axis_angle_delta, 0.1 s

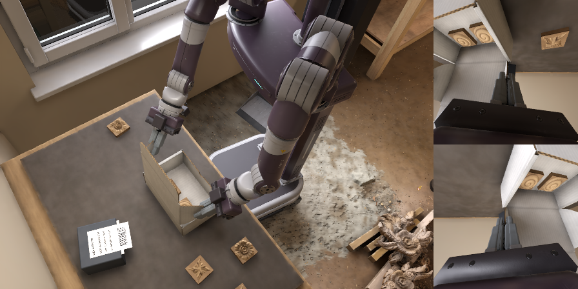R 508 87 157, 60 39 -69, -57 82 -2, 7. L 466 329 160, 70 -18 -69, 27 96 2, 6. Base. Camera 627 662 1115, -27 -45 -85, -90 44 4

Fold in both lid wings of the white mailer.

right position: -0.5 0.9 -0.1; rotation: 0.10 -0.08 -0.99 9.5; gripper: 0.6
left position: -0.2 -1.0 -0.2; rotation: -0.08 -0.15 0.99 9.6; gripper: 0.6
base: 0.0 0.0 0.0
